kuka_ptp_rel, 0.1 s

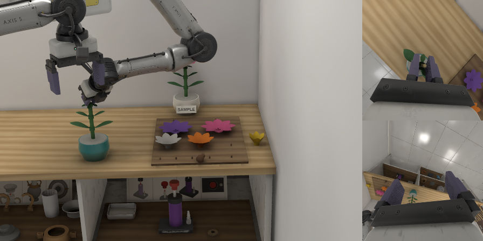R joints 76 35 -76 105 81 -98 68, 505 -139 492, 0 0 -100, 0 -100 0, 94. L joints 11 39 -102 128 48 -77 100, -77 109 219, -70 -9 -71, -12 99 0, 17. Torso joints 594. Base. Camera 1715 -580 927, -80 46 -39, 52 86 -3

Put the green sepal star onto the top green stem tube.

L: PTP_REL {A1 -0.08, A2 0.04, A3 -0.05, A4 0.01, A5 -0.12, A6 0.04, A7 0.02}
L: GRIP(55.3)
